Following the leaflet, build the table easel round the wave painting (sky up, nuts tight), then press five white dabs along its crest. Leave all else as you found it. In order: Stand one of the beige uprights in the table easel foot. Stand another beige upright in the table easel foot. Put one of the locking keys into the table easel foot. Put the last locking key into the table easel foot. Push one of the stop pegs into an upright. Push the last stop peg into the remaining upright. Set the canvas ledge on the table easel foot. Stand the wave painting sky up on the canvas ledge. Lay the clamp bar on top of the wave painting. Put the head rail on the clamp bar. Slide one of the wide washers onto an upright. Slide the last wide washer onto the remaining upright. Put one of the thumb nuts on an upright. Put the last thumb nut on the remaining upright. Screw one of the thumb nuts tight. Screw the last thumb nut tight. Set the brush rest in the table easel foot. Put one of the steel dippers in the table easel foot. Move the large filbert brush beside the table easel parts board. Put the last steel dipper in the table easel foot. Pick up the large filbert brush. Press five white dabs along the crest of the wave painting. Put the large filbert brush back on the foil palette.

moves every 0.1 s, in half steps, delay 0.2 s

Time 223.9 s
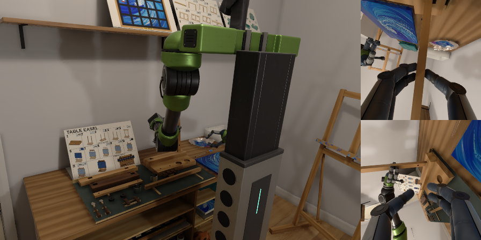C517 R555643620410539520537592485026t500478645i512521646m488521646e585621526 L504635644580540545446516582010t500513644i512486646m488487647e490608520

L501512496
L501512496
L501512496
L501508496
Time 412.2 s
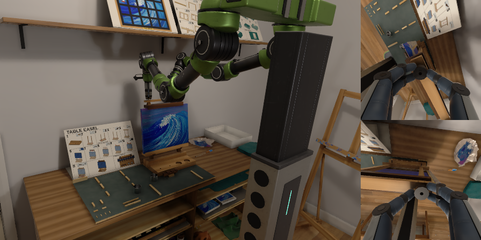C517 R499576651509599489580499560021t500480645i512519647m488518647e564536603 L456576619508599488506511599019t500519645i512483645m488483645e492550538

R501498498514644485500t500509497i500493498m500493498 L502500497513642482500t500486495i500513495m500512496
R500498497512632487500t500503499i500498499m500498499 L502498497513630482500t500495499i500505499m500504499
R500498497510606490500t500499500i500501500m500501500 L504496495511606486500t500501500i500499500m500499500
R500498497504542498500t500497500i500502500m500502500 L504498495505542494500t500502500i500498500m500498500
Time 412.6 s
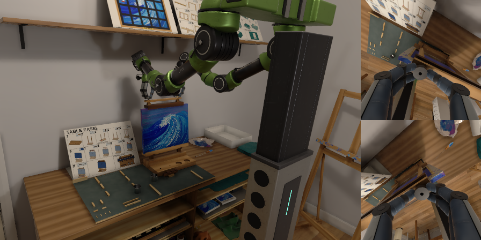C517 R499576651510599488598489484020t500481645i512519646m488518646e567549595 L456576618507599489575502566020t500519645i512483646m488483646e486538542

R502498497499474504500t500496500i500503500m500503500 L505498496499474502500t500502500i500498500m500498500
R502498497493412510500 L505498496493414510500
R504498495490376513500i500502500m500503500 L504498498490378513500i500499500m500499500
R502496497488360516500 L502498497489362514500
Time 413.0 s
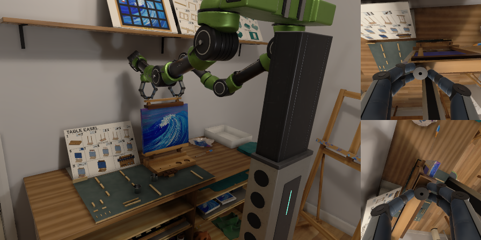C517 R499576651509599488596488473026t500478645i512521646m488520646e567550595 L456576618508599489582500557024t500522645i512480646m488481646e485538542

R502496497487356518500t500503501i500496500m500496500 L501498498489358514500t500501501i500498501m500502501
R502496497487368518500i500495500 L501498498491370516500t500491498i500506499m500506499
R501496496488394516500t500501500 L503498500493394512500t500480492i500514495m500514495
R501496496494458508500t500506498i500496499m500497499 L501498498498458506500t500472487i500521492m500519492
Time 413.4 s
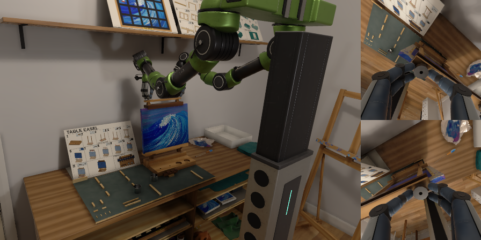C517 R499576651510599490582498557025t500478646i512520647m488520646e565537602 L456576618509599488509511599025t500522646i512480646m488482646e492550538

R501496496501528498500t500516493i500489496m500490496 L501496498504526498500t500477489m500514494
R502498497508588489500t500522490i500484493m500485494 L502496497507588490500t500482493i500518494m500511497
R502498497511624486500t500519491 L504496495510622487500t500486495i500516495m500507498
R502496497512640484500t500520492i500484494m500484494 L504496495512640484500t500484494i500517494m500509497
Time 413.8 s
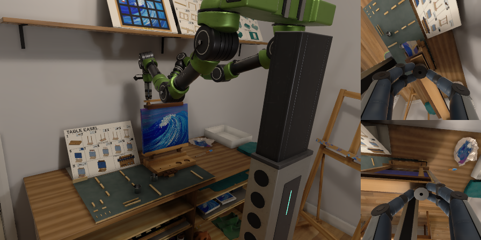C517 R499576651509599489580499559019t500481644i512518646m488517646e565537603 L456576619508599488506511599018t500518644i512480646m488486645e493550538

R502496497514644485500t500515495i500488496m500488496 L502496497513644482500t500487495i500513496m500507497
R501496498512632487500t500505499i500496499m500496499 L502496497513632482500t500495498i500504499m500503499
R501496498512606491500t500499500i500501500m500501500 L502496497512606484500t500501500i500499500m500499500
R500496497504542498500t500498500i500502500m500502500 L504496498506542492500t500502500i500498500m500498500
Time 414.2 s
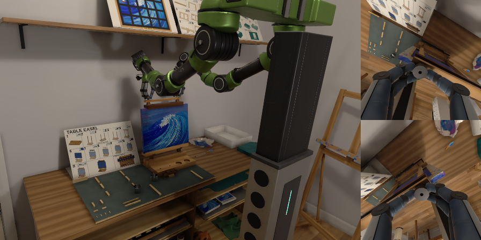C517 R499576651510599488598489484019t500481644i512518646m488517646e567549595 L456576618507599488575503566019t500518644i512480646m488486645e486539542

R501496496499474504500i500502500m500502500 L504496498500474500500t500502500i500498500m500497500
R502498497493412510500 L504498498493414510500m500498500
R504498495490376513500 L502498497490380513500
R502498497488360516500t500500499 L502498497488362516500i500501500
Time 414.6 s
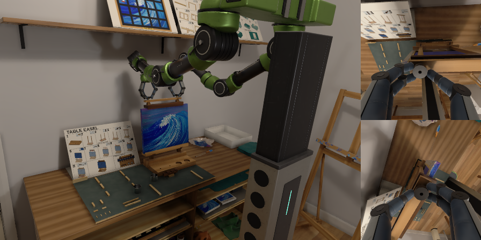C517 R499576651509599489597489481024t500479645i512520646m488520646e567550595 L456576618508599489577501564024t500521644i512477647m488483645e485538542

R502498497487356518500t500498501i500497501m500497501 L501498498490358517500t500502501i500504500m500500501
R502496497487368518500t500508498i500493498m500494498 L503498500491370516500i500505500
R502496497489394514500t500518493i500485495m500486495 L503498500493396512500i500501500m500498501
R501496496495458506500t500527487i500479491m500480491 L501498498499460504500t500492498i500505499m500505499
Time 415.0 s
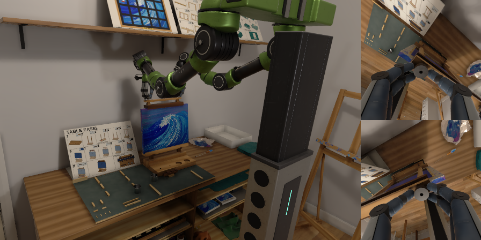C517 R499576651510599490587497549024t500478645i512520647m488519647e565538602 L456576618508599488518511598025t500523645i512479647m488482646e492550538

R501496496501528498500t500524489i500481492m500482492 L502498497504526498500t500481493i500513495m500513495
R501496496507588490500m500481493 L504498495507588490500t500472487i500521491m500521491
R502496497511624486500t500522490 L504498495510622487500t500476489m500517493
R502496497512640484500m500482493 L504496495512640484500t500478490m500515494
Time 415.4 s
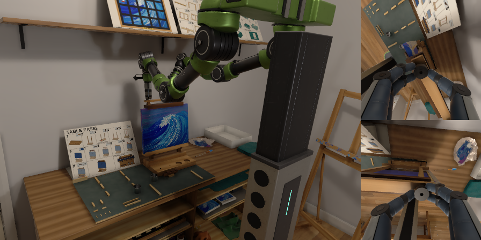C517 R499576651509599489580499559018t500482643i512517646m488517645e565537603 L456576618508599488506511599018t500519644i512481646m488486645e492550538

R501496498514644485500t500517494i500486495m500486495 L502496497513642482500t500484494i500515495m500511496
R501496498514632488500t500506498i500495498m500495498 L502496497513632482500t500494498i500505499m500504499
R500496497512606491500t500499500i500501500m500501500 L504496498512606484500t500501500i500499500m500499500
R500496497504542498500t500498500i500502500m500502500 L504496498506542492500t500502500i500498500m500498500
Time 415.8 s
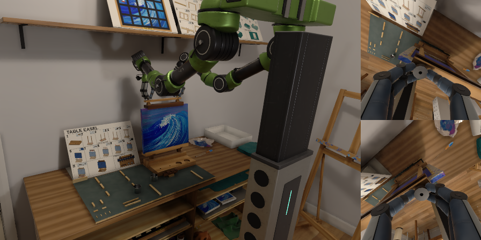C517 R499576651510599488598488484019t500481644i512517646m488517646e567549595 L456576618507599488575503566019t500519644i512481646m488486645e486539542

R501496496498474503500i500502500m500502500 L504496498499474502500t500502500i500498500m500498500
R502498497493412510500 L502498497493414510500
R504498495489376514500 L502498497489378514500
R504498498487360518500 L502498497489362514500
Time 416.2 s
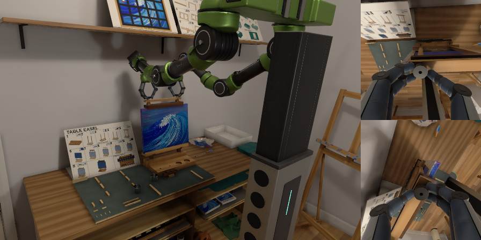C517 R499576651509599488596488473024t500478644i512520646m488519646e567550595 L456576618508599489582500557024t500521644i512478647m488484645e485538542

R502496497487356518500t500497501i500497500m500501500 L503498500491358516500t500503501i500504500m500500501
R502496497487368518500t500507498i500494498m500494498 L503498500491370516500t500497500i500504499m500502500
R502496494489394514500t500517494i500486495m500485495 L503498500493396512500t500486495i500512496m500510497
R502496494495458506500t500526488i500480492m500479492 L501498498498458506500t500475489i500519492m500518492
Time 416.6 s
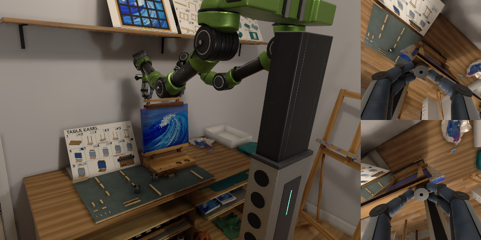C517 R499576651510599490582498557024t500478644i512519646m488519646e565537602 L456576618508599488509511599024t500523645i512480647m488483646e492550538

R501496496501526498500t500523489 L502498497504526498500t500475488i500521491m500518492
R502496497507588490500t500523489i500481492m500481492 L504496495507588490500t500479491i500520492m500515494
R502496497511624486500t500523490 L504496495510622487500t500485495i500516495m500510497
R502496497514642485500 L504496495512640484500t500483493i500518494m500511496
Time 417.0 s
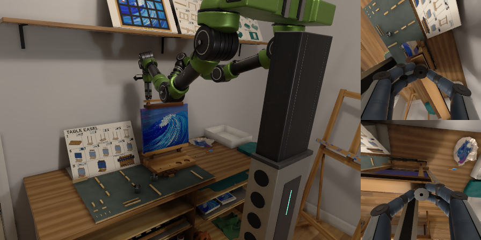C517 R499576651509599489575500566018t500481643i512517645m488517645e564537603 L456576619508599489499512599018t500519643i512481646m488487644e492550538

R500496497514644485500t500517493i500486495m500485495 L502496497515642484500t500486495i500514496m500509497
R500496497512632487500t500506498i500495499m500495499 L502496497513632482500t500495498i500505498m500503498
R500496497510612490500t500499500i500501500m500501500 L504496498512610484500t500501500i500499500m500499500
R501496498508574493500t500498500i500501500m500501500 L505496496508572489500t500502500i500498500m500498500
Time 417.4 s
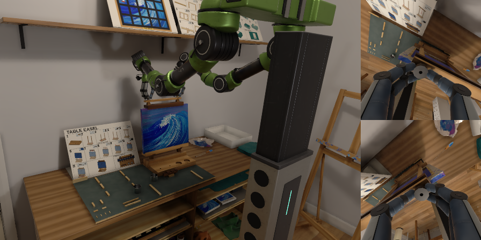C517 R500576651510599488599489493018t500481643i512517645m488517645e567549595 L456576618507599488569504572018t500519644i512481646m488487645e486539542

L505496496505538494500
hold
hold
Lt500499500i500501499
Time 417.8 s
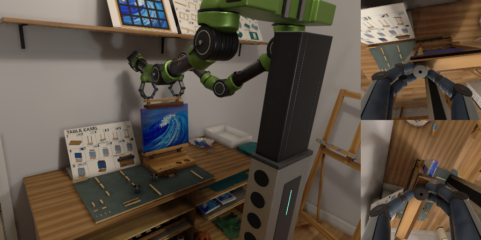C517 R499576651508599488587487453023t500478644i512519646m488519646e567551592 L456576618508599489592496538023t500521644i512478647m488485645e484531545

Rt500501499i500500499m500499499 Lt500498500m500500499
Rt500502499
R501498498 Li500502499
R500498500
hold
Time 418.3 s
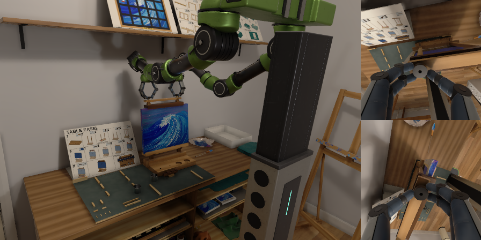C517 R499576651509599488587487453023t500479643i512519645m488519645e567551592 L456576618508599489592496538022t500520644i512478646m488485645e483531545

Ri500499500 Lt500499499
Rt500502500
Li500503499
hold
hold
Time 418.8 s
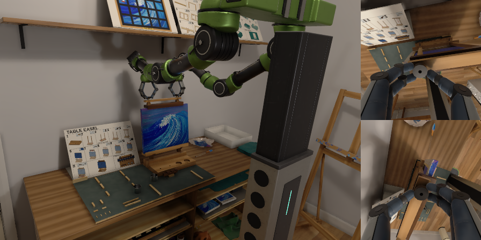C517 R499576652509599488587487453023t500479643i512519645m488519645e566551592 L456576618508599489592496538022t500520643i512478646m488485644e483531545

R504498498498468503500i500498500m500498499 L502498501498468503500
R504498498494434508500 L502498504494434508500i500503500m500501500
R504498498490396513500 L502498504490396513500
R502498497488374516500 L502498501489374514500t500498500
R502498497487360518500i500498499 L503498500489362514500
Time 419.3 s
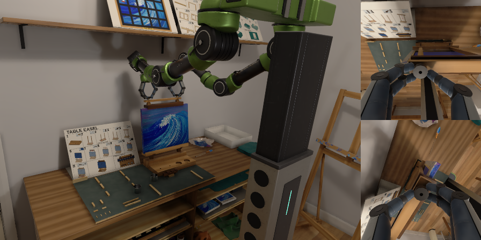C517 R499576651509599489598488481022t500479643i512519646m488518645e567549595 L456576619508599488577501563022t500520643i512479646m488484645e485537543

R501496496487358518500t500501501i500498500m500500501 L501498498491360516500t500500501i500503500m500500501
R501496496487368518500t500511497i500491497m500492498 L501498498491370516500t500490497i500510497m500507498
R502496494489394514500t500521491i500484494m500485495 L501500498493396512500t500480492i500517494m500515495
R502498494495458506500t500524489i500481493m500482493 L501500498498458506500t500476489i500519492m500518492
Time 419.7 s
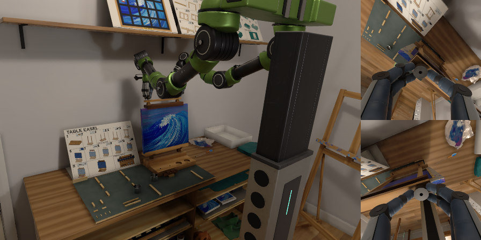C517 R499576651510599489582498557021t500480644i512518645m488518645e564537603 L456576619508599488509511599021t500520644i512480646m488484645e492549538

R502498497501528498500t500524489i500480492m500481493 L503498500502526497500t500481492i500517494m500514495
R502498497507588490500t500523490 L502498497507588490500t500485494i500515495m500512496
R501498498511624486500 L504498495510622487500m500511496
R502498497512640484500 L502498497514640485500t500483493i500518494m500513495
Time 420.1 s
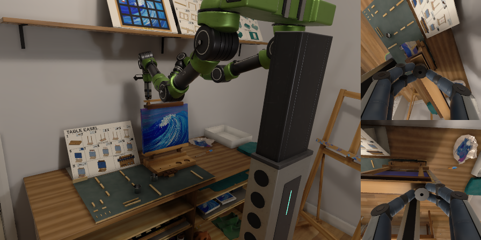C517 R499576652509599489585498552018t500482643i512517645m488517645e564536603 L456576619508599488515511598018t500518643i512480646m488486645e492549538

R501498498514644485500t500517493i500485495m500486495 L502498497515642484500t500486495i500514496m500511496
R501498498514632488500t500506498i500495499m500495499 L504498498513632482500t500495499i500505499m500504499
R498498499512606491500t500499500i500501500m500501500 L504498498512606484500t500501500i500499500m500499500
R500498497505542496500t500498500i500502500m500502500 L504498498506544492500t500502500i500498500m500498500
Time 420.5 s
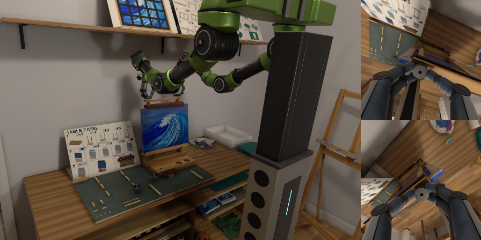C517 R500576652509599488598489484019t500481643i512517646m488517645e567549595 L456576619507599488575503566019t500518643i512480646m488486645e486538542

R501498498498474503500 L503498500500476500500
R502498497493412510500 L503500500493414510500
R502498497489376514500 L503500500490380513500
R502498497487360518500 L504500498488362516500
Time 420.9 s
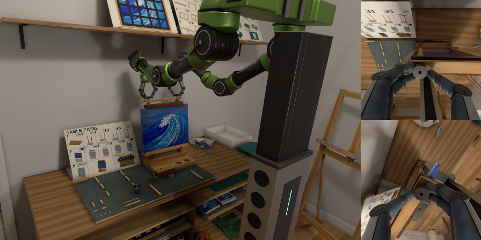C517 R499576651509599488597489481024t500479644i512520646m488519646e567549595 L456576619508599489577501563024t500521644i512478646m488483645e485537543

R502496497487356518500t500496502i500498501m500502501 L504498498489358514500t500504502i500504500m500498501
R502496497487368518500t500502500i500498500m500498500 L501498498491370516500t500498500i500504499m500502500
R504496495489394514500t500513496i500490497m500490497 L501498498493396512500t500487496i500512496m500510497
R502496494495458506500t500525490i500482493m500481493 L501498498498460506500t500476490i500518493m500519493
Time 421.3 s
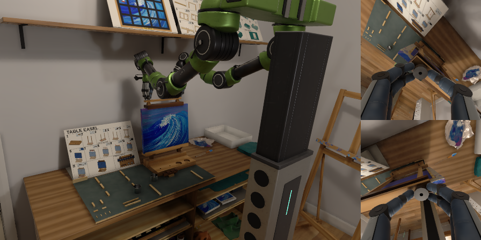C517 R499576652510599489582498557025t500477645i512519646m488520646e565537603 L456576619508599488509511599025t500523645i512480646m488481646e492549538

R501496496501528498500t500525488i500480491m500480492 L504496498502526497500t500476488i500519492m500520491
R502496497507588490500t500524489i500480492m500480492 L505496496507586490500t500476489i500520492m500521491
R502496497511624486500i500480492m500479492 L504496495511622486500i500521492m500520492
R502496497514640485500 L502496497514638485500t500480492i500519493m500518493
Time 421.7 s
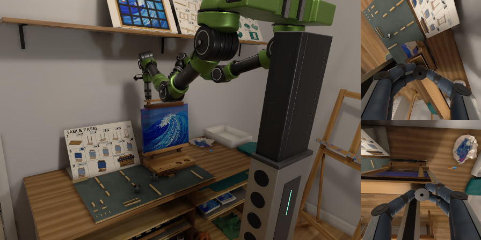C517 R499576652509599489580499559018t500482643i512517645m488518645e564536603 L456576619508599488506512599019t500518643i512482645m488484645e492549538

R501496496514644485500t500517493i500485495m500484495 L502496497515642484500t500484494i500515495m500514495
R500496497512632487500t500506498i500495498m500495498 L504496498513630482500t500494498i500505498m500505498
R500496497510606490500t500499500i500501500m500501500 L505496496511606486500t500501500i500499500m500499500
R500496500505542496500t500498500i500502500m500502500 L504496498506542492500t500502500i500498500m500498500
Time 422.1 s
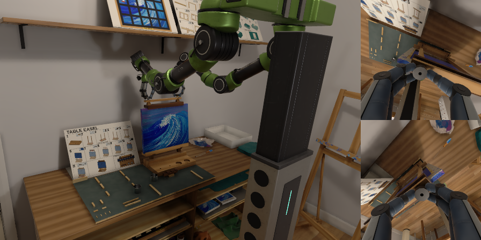C517 R499576651509599488596488475020t500481644i512518646m488518646e567549595 L456576619507599488580501559020t500519644i512481646m488483646e486538542

R501498498499474504500 L502496497499474502500
R502498497493412510500 L501498498493412510500
R504498495489376514500m500500499 L502498497489378514500
R504498495487360518500 L504498498488362516500t500499499
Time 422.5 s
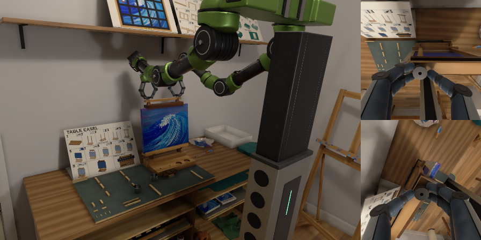C517 R499576651509599488597489481024t500479644i512520646m488520646e567549595 L456576619508599489577501563024t500521644i512479646m488481646e485537543

R502498497486356519500t500496502i500497501m500501501 L504498498489360514500t500504502i500502501m500499501
R502496497487368518500t500506499i500494499m500494499 L503498500492370514500t500498501i500503500m500503500
R502496497489394514500t500517494i500486495m500486496 L503498500493396512500t500487496i500511496m500511496
R501496496495458506500t500527488i500480491m500479492 L501498498498458506500t500476490i500518493m500519493
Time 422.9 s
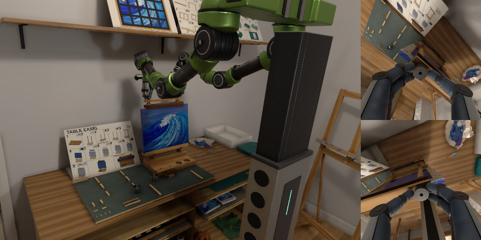C517 R499576652509599489577500564022t500479644i512517646m488518646e565537603 L456576619509599489501511599024t500522645i512481646m488482646e492549538

R501496496501528498500t500524489 L502498497503526500500t500476488i500519492m500520491
R502496497507588490500i500480491m500480492 L502496497507586490500t500476489i500520492m500520492
R502496497512624487500i500481492 L504496495510622487500t500479491i500519493m500518493
R502496497514640485500t500522490m500481492 L502496497512640484500t500479491m500519493
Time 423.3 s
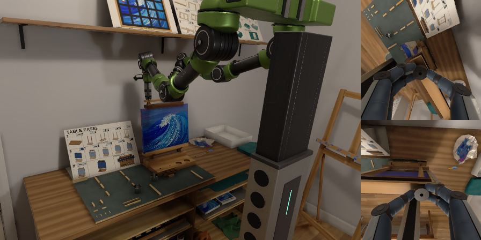C517 R499576652510599489585498552018t500481644i512516645m488517645e564536603 L456576619508599488515511598018t500518643i512482645m488484645e492550538

R501496496514644485500t500517493i500486495m500486495 L502496497515642484500t500483493i500516495m500515495
R500496497512632487500t500506498i500495499m500495499 L504496498513630482500t500494498i500505498m500505498
R500496497510606490500t500499500i500501500m500501500 L504496498512604484500t500501500i500499500m500499500
R500496497505542496500t500498500i500502500m500502500 L504496498506542492500t500502500i500498500m500498500
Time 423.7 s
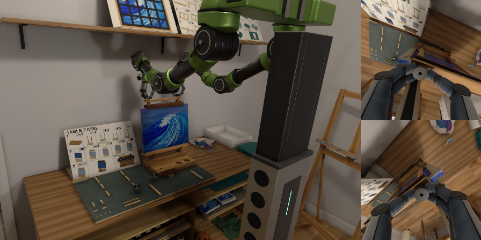C517 R499576652509599488596488475020t500481644i512517646m488518646e567549595 L456576619507599488581501559020t500519643i512481646m488483646e486538542

R502498497499474504500 L502496497499474502500
R502498497493412510500t500499500 L502498497493414510500
R504498495489376514500 L502498497489378514500
R502498497488360516500 L504498498488362516500m500501499
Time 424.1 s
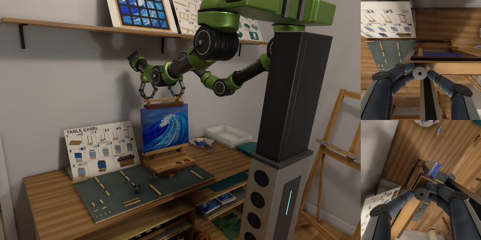C517 R499576651509599489597489481024t500479644i512520646m488520646e567550595 L456576619508599489578501563024t500521644i512480646m488481646e485537543

R502496497487356518500t500497501i500498500m500498500 L503498500490358517500t500504502i500503501m500502501
R502496497487368518500t500507498i500494498m500494498 L503498500491370516500t500498500i500503499m500503499
R502496497488394513500t500518493i500486495m500486495 L503498500493394512500t500487496i500511496m500511496
R502496494495458506500t500526488i500480492m500481492 L501498498499458504500t500476490i500518493m500518493
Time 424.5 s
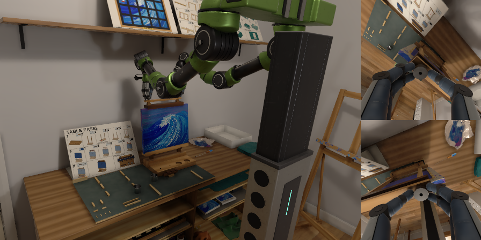C517 R499576652509599489577500564021t500479644i512518646m488517645e565537603 L456576619508599488501512599023t500522644i512482646m488482646e492549538

R501496496501526498500t500523489 L504498498504526498500t500476489i500518493m500520492
R502496497507588490500t500523490i500480492m500481493 L502498497509588492500t500477489i500520492m500520492
R502496497511624486500t500522490 L504496495510622487500m500520492
R502496497514642485500 L502496497512640484500t500480491i500518493m500518493
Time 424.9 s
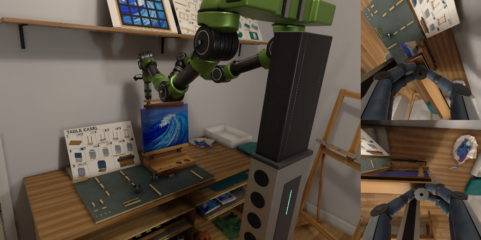C517 R499576652509599489580499560018t500481643i512517645m488517645e564536603 L456576619508599488506511599019t500519643i512483645m488484645e492550538

R501496496512638487500 L502496497513638482500t500477490i500520492m500519492
R500496497510600493500 L504496498512600487500
R500496497505554496500
R500496497503520500500 L504496498504518495500t500478490m500520492
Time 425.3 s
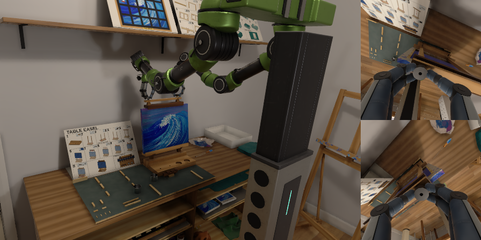C517 R499576651509599488598489484018t500481643i512517645m488516645e567549596 L456576619508599489576502566018t500519643i512483645m488484645e486539542

Lt500483493i500516494m500516494
hold
L504496498500500500500t500480492i500518493m500518493
R502496497501516498500t500512496i500490497m500490497 L502496497501516498500t500490497i500510497m500509497
